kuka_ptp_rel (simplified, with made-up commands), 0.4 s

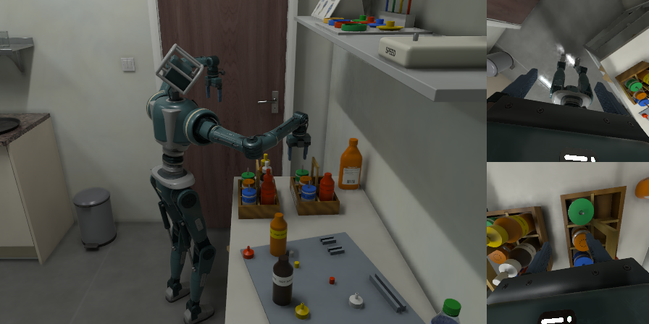R joints 57 81 -43 90 89 -100 -54, 412 -506 224, 5 8 -100, 87 -49 1, 66. L joints 135 36 -96 108 131 -98 74, 334 114 415, 0 0 -100, 0 -100 0, 110. Torso joints 497. Base. Camera -856 -1738 982, 55 73 -41, 80 -61 -1

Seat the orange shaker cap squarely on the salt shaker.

R: PTP_REL {A1 1.09, A2 -1.57, A3 0.38, A4 -3.21, A5 -1.59, A6 -3.16, A7 -18.48}
